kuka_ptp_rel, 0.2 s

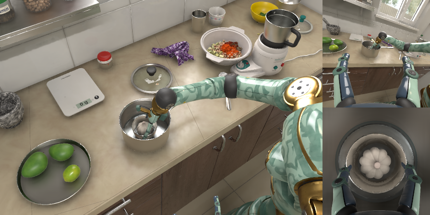R joints 49 38 -46 93 -135 82 -60, 488 -179 40, 40 5 -91, 12 -99 0, 83, tips 0 -47 96, 0 47 96. L joints -7 37 30 141 -71 62 -112, 292 158 245, 48 -87 -7, -85 -49 21, 83, tips 0 50 96, 0 -49 97. Torso joints 445. Camera 329 394 875, 11 -62 -78, -98 -18 0

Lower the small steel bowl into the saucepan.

R: PTP_REL {A1 0.02, A2 -0.02, A3 -0.01, A4 -0.05, A5 0.01, A6 -0.01, A7 -0.02}
R: GRIP(68.4)
